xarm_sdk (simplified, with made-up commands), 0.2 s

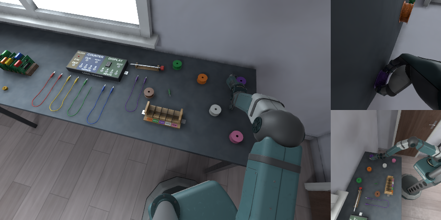R 538 616 18, 84 20 -50, -23 97 0, 40, tips 15 17 124, 21 72 126, 5 73 126. Base. Head 72 63. Camera -40 233 735, 14 43 -89, 95 -32 0
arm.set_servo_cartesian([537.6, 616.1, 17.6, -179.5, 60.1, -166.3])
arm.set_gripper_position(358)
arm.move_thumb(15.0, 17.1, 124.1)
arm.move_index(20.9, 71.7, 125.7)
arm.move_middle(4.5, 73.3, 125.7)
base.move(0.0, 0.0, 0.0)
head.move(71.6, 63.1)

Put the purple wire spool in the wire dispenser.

arm.set_servo_cartesian([538.0, 615.8, 17.8, -179.7, 60.1, -166.2])
arm.set_gripper_position(225)
arm.move_thumb(16.2, 29.0, 122.4)
arm.move_index(21.0, 64.7, 124.2)
arm.move_middle(4.4, 68.1, 124.5)
